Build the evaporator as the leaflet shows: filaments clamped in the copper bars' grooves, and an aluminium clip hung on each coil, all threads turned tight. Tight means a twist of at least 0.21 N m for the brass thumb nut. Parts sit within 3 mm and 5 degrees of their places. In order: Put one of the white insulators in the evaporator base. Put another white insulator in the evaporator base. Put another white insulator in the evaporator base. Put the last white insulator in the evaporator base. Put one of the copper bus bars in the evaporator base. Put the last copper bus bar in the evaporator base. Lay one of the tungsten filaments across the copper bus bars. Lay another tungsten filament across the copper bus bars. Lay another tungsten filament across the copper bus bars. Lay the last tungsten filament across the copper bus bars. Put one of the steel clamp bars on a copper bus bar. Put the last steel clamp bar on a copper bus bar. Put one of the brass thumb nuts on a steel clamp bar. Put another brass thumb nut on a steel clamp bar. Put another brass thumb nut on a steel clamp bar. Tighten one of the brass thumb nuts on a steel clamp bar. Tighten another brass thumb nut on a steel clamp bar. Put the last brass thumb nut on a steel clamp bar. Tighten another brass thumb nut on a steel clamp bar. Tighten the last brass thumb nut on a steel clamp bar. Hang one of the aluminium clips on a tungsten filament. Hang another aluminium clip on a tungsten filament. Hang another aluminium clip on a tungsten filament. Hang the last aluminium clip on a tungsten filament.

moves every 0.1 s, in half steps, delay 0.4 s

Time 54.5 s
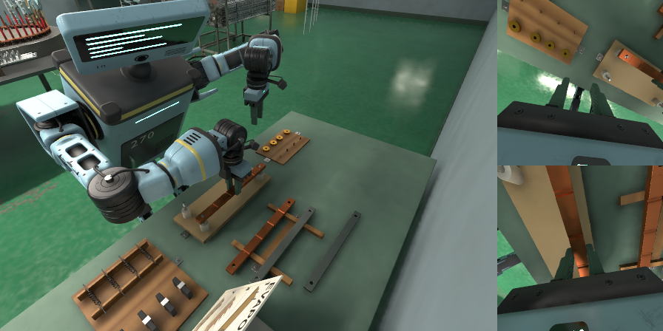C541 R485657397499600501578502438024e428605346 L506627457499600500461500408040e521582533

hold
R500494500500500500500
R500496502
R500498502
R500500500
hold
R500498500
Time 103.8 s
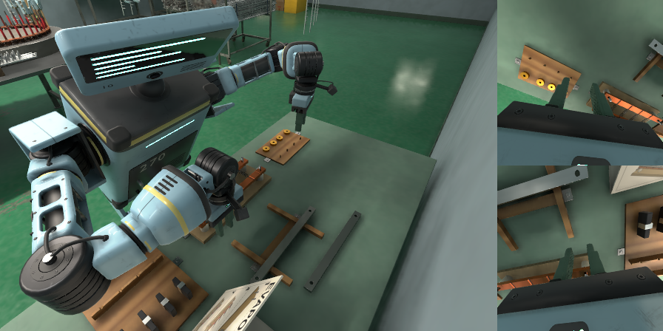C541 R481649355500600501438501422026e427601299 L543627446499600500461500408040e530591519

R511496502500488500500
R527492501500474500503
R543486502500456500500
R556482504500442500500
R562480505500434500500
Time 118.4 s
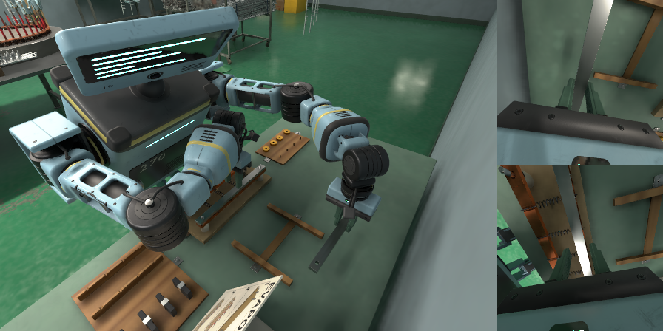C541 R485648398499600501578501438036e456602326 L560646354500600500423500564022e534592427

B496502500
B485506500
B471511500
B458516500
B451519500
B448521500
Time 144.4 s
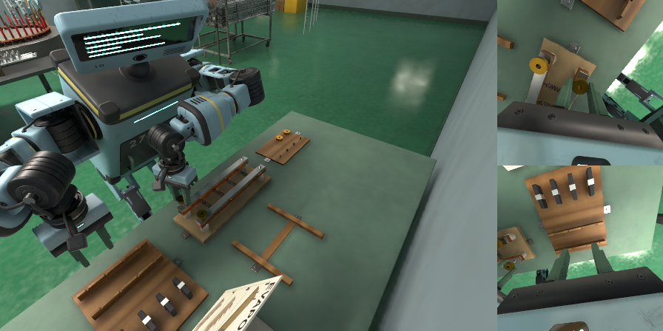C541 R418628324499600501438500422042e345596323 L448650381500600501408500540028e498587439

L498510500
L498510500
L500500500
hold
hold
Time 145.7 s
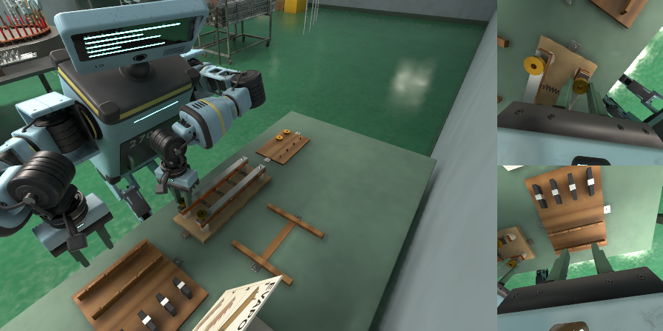C541 R419628324500600501442500418042e345596322 L449653381500600501408500540036e499588440

R543516545500394500500e548500493 L548486558500472500500
R543516545500392500500e546502493 L559494574500464500500
R543518543500394500500 L564498581500464500500
R543518543500394500500 L565500585500464500500e558490591
R545516544500394500500 L567500585500464500500e551486596
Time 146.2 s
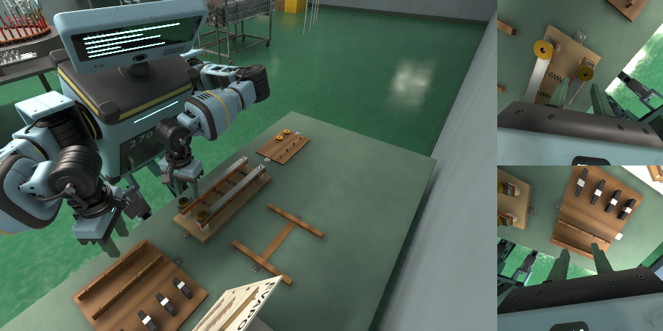C541 R427632333499600501510501400042e353597321 L453648387500600501406500533041e503586444

R545516544500392500500 L567500585502464500500
R543518543502394500500 L565502585502464502500
R543516543502392500500 L567500585500464500500
R543516543500392498500e554510506 L567500585500464500500
R543516543500394498500e554504508 L565500585502464500500e518502615
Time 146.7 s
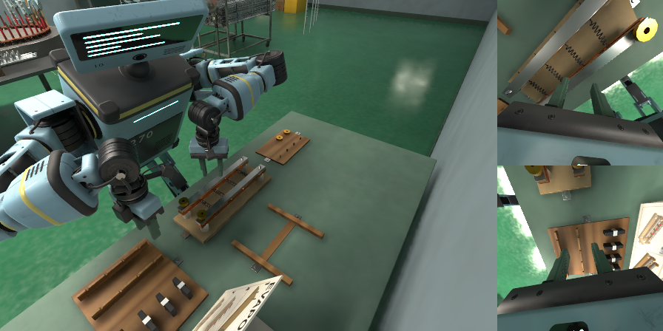C541 R440637346499600500593501463042e370599320 L472648412500600500400500496041e520582472

R543516543500394500500e555506512 L565500585502464500500e506504619
R543516543500392500500e558508514 L567500585502464500500e500510620
R543518543500394500500e552510515 L567502583502464500500e490516618
R542518541500396500500e554510516 L565500583500464500500e483520615
R540516539500400500500e550510519 L565498583500466500500e471520613
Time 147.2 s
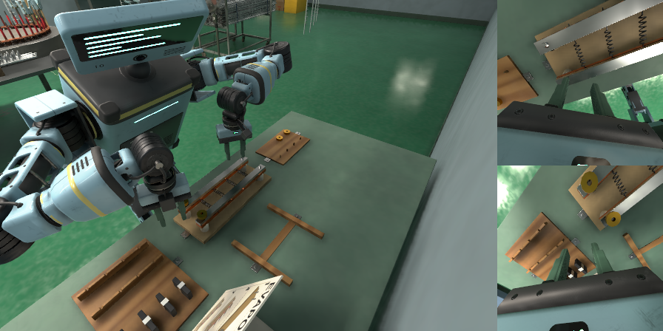C541 R452641357499600501582500558042e385602322 L490648435500600500407500463041e526584503

R531514533500418500500e539508515 L567500585502464500500e468522608
R523510522500442500500 L567500585502464500500e460524601
R512504512500468500500 L567500583500464500500
R505500505500486500500 L565500583500464500500
L562502580502458500500
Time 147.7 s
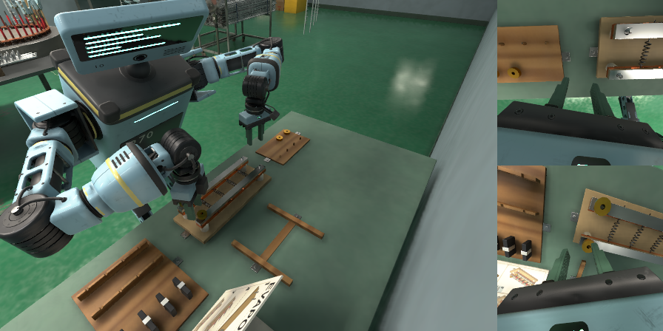C541 R462645368499600501504500600042e399604326 L508648458499600500425499434041e521589534

L559508572502454500500
L553530567502466500500
L546550559500484500500
L529558537
L513550514
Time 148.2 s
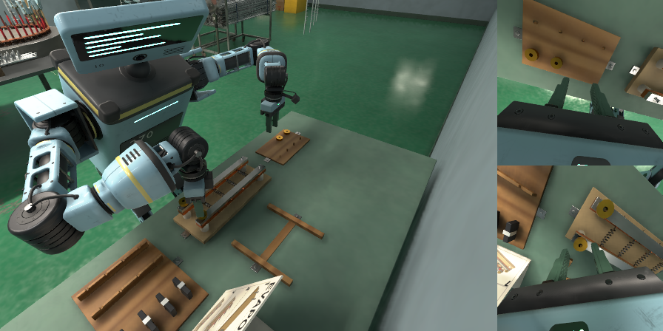C541 R464646370499600500489500599042e401604327 L525649480499600500454499411041e509597556

L502530502502500498500
hold
L500502500
hold
hold
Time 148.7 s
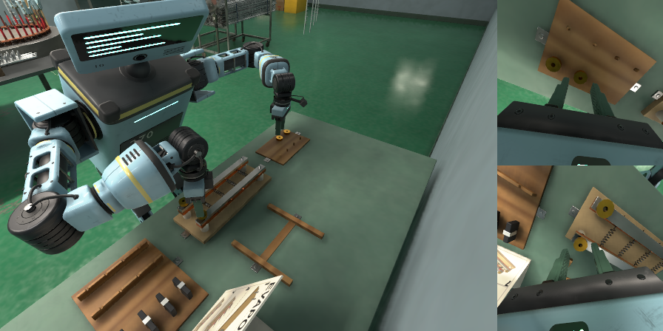C541 R464646370499600500489500599042e401604327 L532661488498600500461499408041e504601561

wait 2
R500512500502510500500 L500512498500506500500
R500522502502520498500 L500524498500512500500
R500528502502520498500 L500530498500510500500
R500528500500516500500 L500530500
R500526500 L500526500
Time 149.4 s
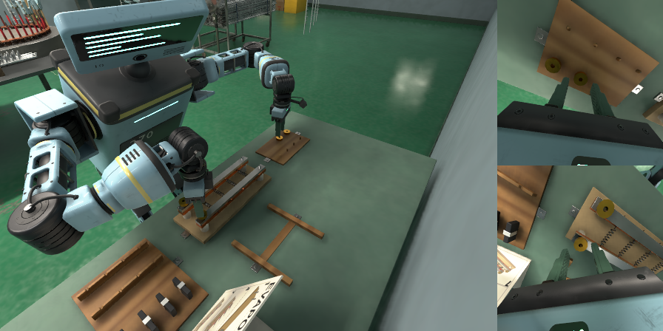C541 R464647370499600501492499600042e401605327 L532662488499600500459500409041e504601560

R502520500 L502518500
R502510500
R500504500 L500502500
hold
R500500500500500500482 L500500500500500500483
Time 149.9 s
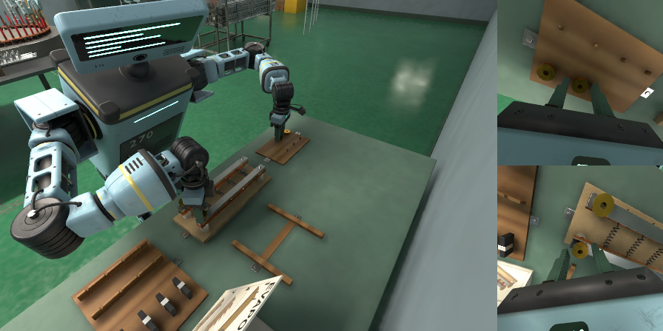C541 R464654370499600501503499600042e400609327 L532669488499600500455500411041e505602560

R500500500 L500500500
hold
hold
hold
hold
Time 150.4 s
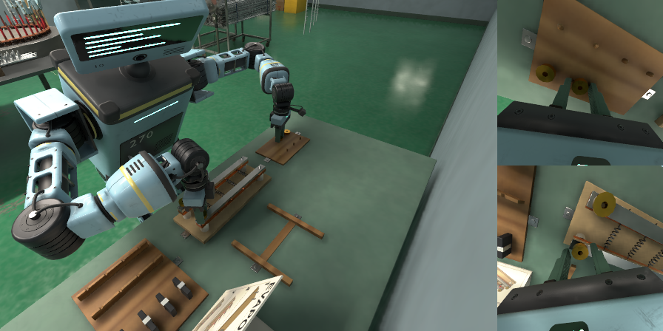C541 R464654370499600501503499600031e400609327 L532669488499600500455500411029e505602560

L500482500
L500464500
L500442500
L500426498
L496410491
L492408479502498500500
Re500502500 L486430460502478500500e527472468
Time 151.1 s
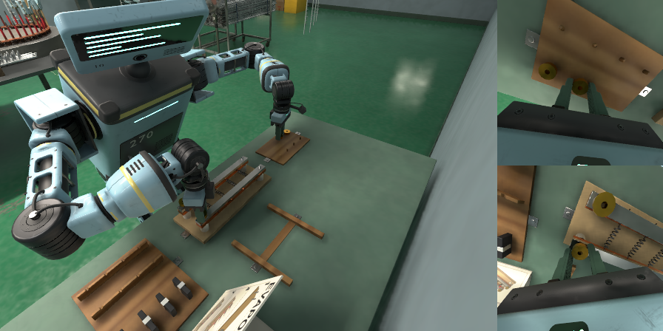C541 R464654370500600501503499600029e400609327 L532664488499600500455500411028e504601560

L479462441500458502500
L471484420498444500500
L466496405498438500500
L465502399500438500500
L465502399500438500500e545466404
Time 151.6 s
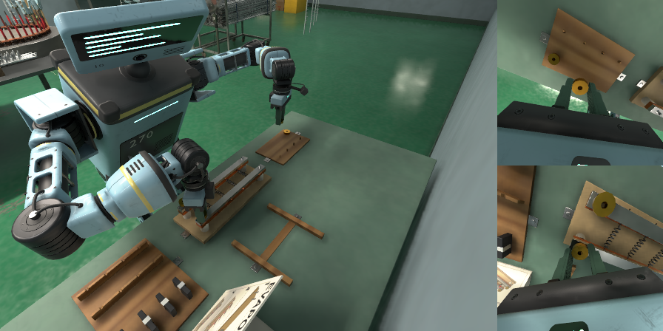C541 R464654370500600501503499600029e400609327 L530645483500600500461500408028e508597557

L463502399498436500500e537466403
L463502399498436500500e530468401
L463502399498436500500
L465502403500438500500
L470502418500442500500
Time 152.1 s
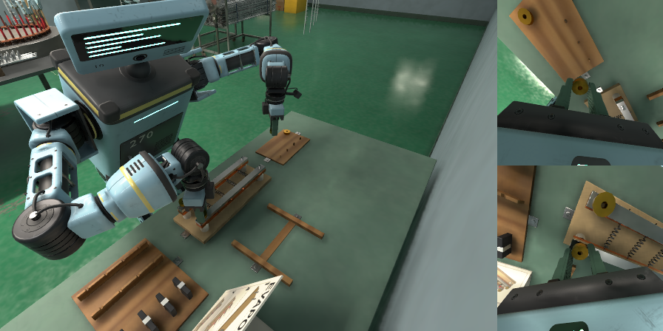C541 R464654370499600501503499600029e400609327 L521643456500600501521501402028e522587531

L477506435498448500500
L483516454498466500500
L488526470
L495520483e501500482
L499508494
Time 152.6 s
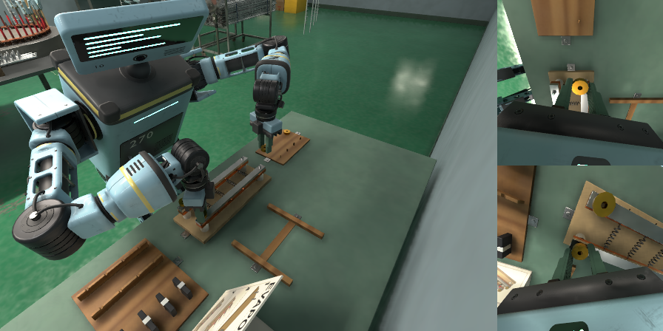C541 R464654370499600501503499600029e400609327 L512644431500600501570501429028e526582505

hold
hold
hold
hold
hold
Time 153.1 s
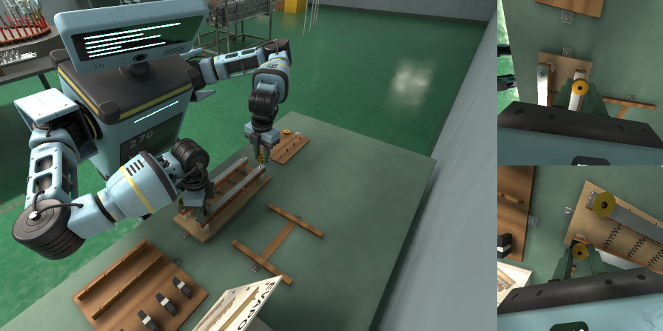C541 R464654370500600501503499600029e400609327 L510648425500600500577500436028e526582500

L500500498
L497504496
L495508497
L495510497
L497510494
L497508494
L497508496
L498510498
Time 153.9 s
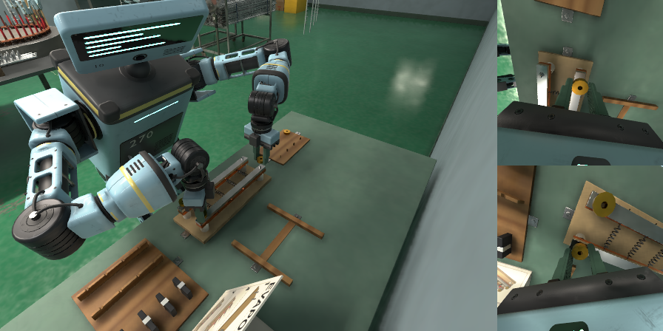C541 R464654370500600501503499600029e400609327 L509649425500600501577500436028e526583500

L498510500
L500510500
L500510500
L500510500
L500508500
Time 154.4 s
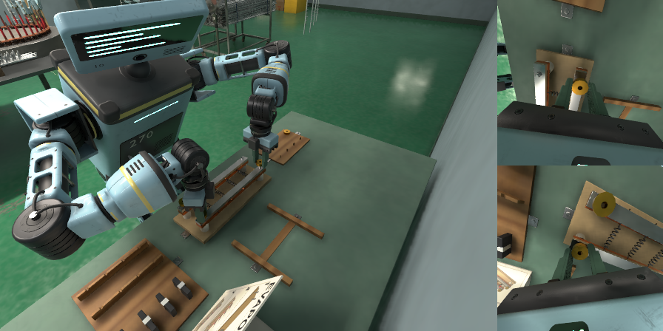C541 R464654370500600501503499600029e400609327 L508652424500600500577500436028e526584498

L500500500
hold
hold
hold
hold
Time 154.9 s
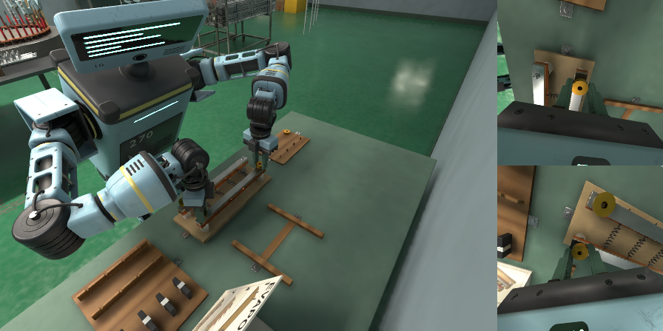C541 R464654370500600501503499600029e400609327 L508653424500600500577500436027e527585498

hold
R500500500500544500500 L500500500500548500500
R500500500500590500500 L500500500500596500500
R500500500500608500500 L500500500500616500500e500504500
R500500500500608500500e500502500 L500500500500616500500
R500500500500610500500 L500500500500618500500
R502500500500610500500 L500500500500616500500
R502500500500608500500 L500500502500616500500
R502500502500610500500e502502502 L500500502500618500500
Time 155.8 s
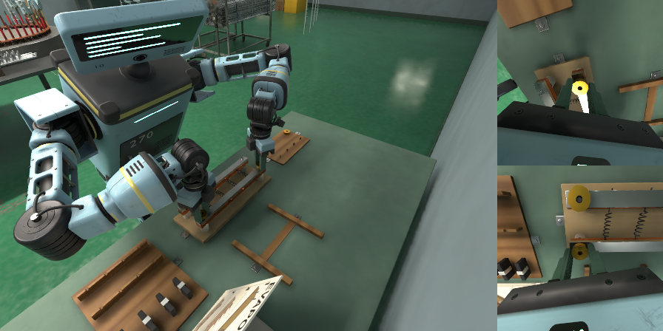C541 R464654370500600501552499585029e400611327 L508653424500600501531501405027e527586498

R502500502500610500500 L500500502500616500500
R502502502500608500500 L501500504500616500500e503504504
R502502502500608500500 L501500504500616500500
R502502502500610500500 L501500504500618500500
R502500502500610500500e499488496 L503500504500616500500e500504502
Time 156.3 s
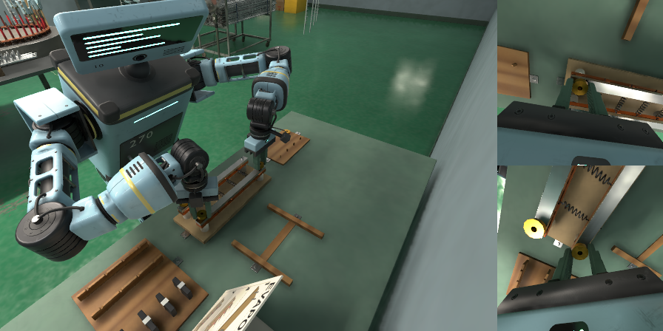C541 R464654370500600501600500500029e400612328 L508653424500600501430500429027e527589498

R502500500500610500500e501478496 L503500504502616500500
R502500500500610500500 L503500504502616498500
R504500499500610500500 L505500503500616500500e500502500
R504500499500608500500 L505500503500616500500
R504500499500608500500 L505500503500616498500
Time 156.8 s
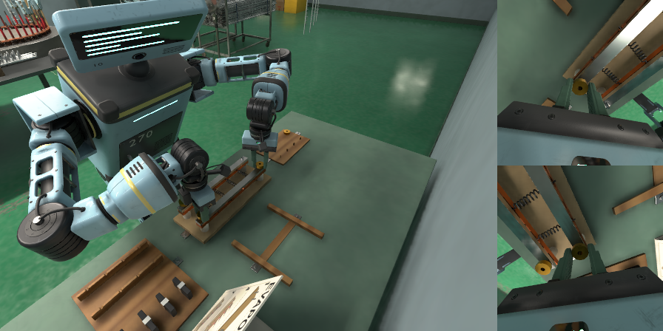C541 R463654370500600501544501410029e401610327 L508653423499600500408499538027e527591498

R504500499500610500500e500504500 L505500503500616498500
R504500499500612498500 L507500503500618498500e501502504
R504502499498610498500 L506500501500618498500
R504502499498608500500 L506500501500616498500
R502500500500610500500e500502500 L506498501500614498500e498500502
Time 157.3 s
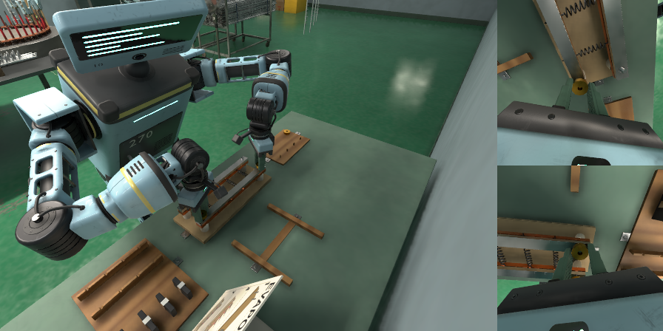C541 R463654370499600501448500415029e401612328 L508653424499600501490499599027e528592498

R502500500500610500500 L506498501500616498500
R502500500500608500500 L504500499498616498500
R502500500500602500500 L504498499498610498500e501502504
R502500500500564500500e500500500 L504498499500568498500
R502500500500526500500 L504498499500526500500
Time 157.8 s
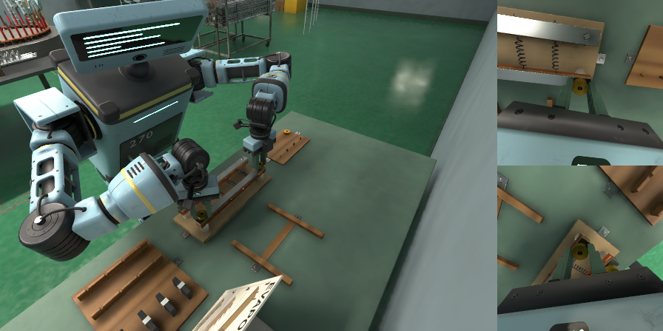C541 R464654370499600501401499490029e401613328 L508653424499600501577500564027e528593498

hold
hold
R502500500500498500510 L504500499500498498511
R502500500500498500509
hold
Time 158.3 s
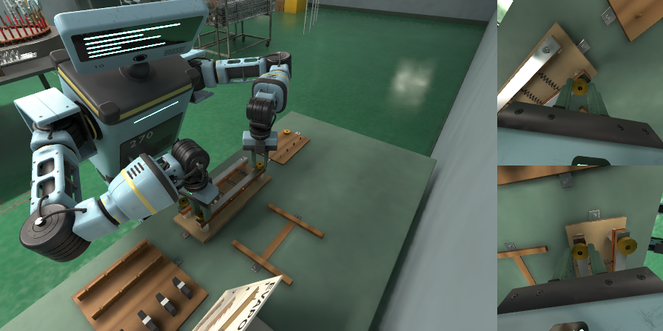C541 R464654370499600501417499556029e401614328 L508653424500600501600500495027e528593499

R498500500500500500500
R498500498500492500500 L498498500500492502500
R500500498500452500500 L498500500500452502500
R500502500500410500500 L500502500500410500500
R500500502500390500500 L500500500500390500500e500498500
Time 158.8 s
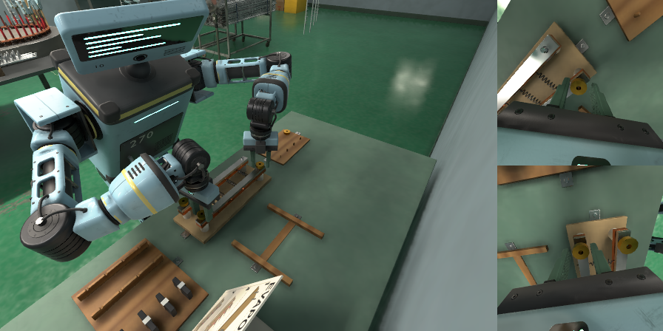C541 R464654370499600501417499555038e401614328 L509653424500600501600500496038e528593499

R500500500500384500500e500488498 L500500500500384500500
R500500500500384500500 L500500500500384500500
R500498500500386500500 L500498500500386500500
R500502500500384500500 L498502500502384500500e500494498
R500500500500386500500 L500500500502386500500
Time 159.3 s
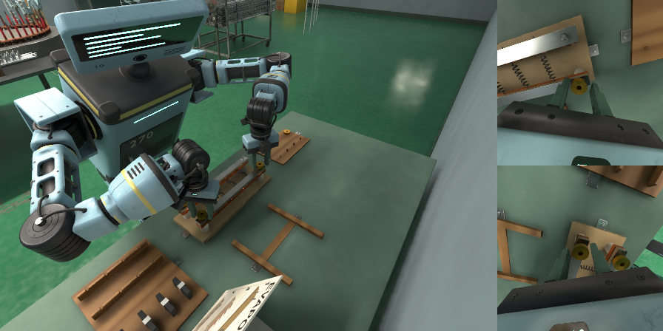C541 R464655370499600501400499493038e401613328 L508653424500600501581500558038e528593499

R500500500500384500500 L500500500500386500500
R500500500500384500500e500492498 L500500500500384500500e500494500
R502500500500384500500 L500500500500384500500
R500500498500384500500 L500500500500384500500e500488498
R500500500500384500500 L500500500500384500500
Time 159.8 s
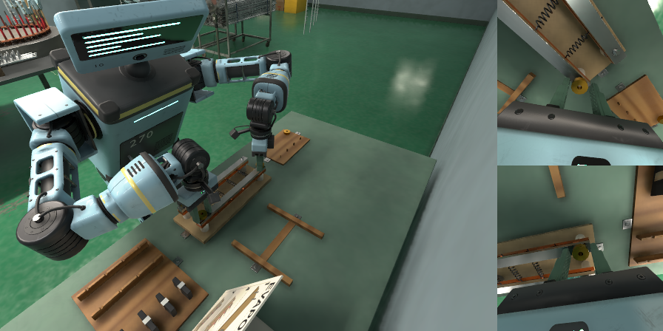C541 R464654370499600501458500409038e401611328 L508653424500600501489499599038e528592499

R500500500500384500500e498492498 L500500500500384500500
R500500500500386500500 L500500500500384500500
R500500500500386500500 L500500500500386500500
R500500500500384500500 L500500500500386500500e500494498
R500498500500384500500 L500500500500384500500
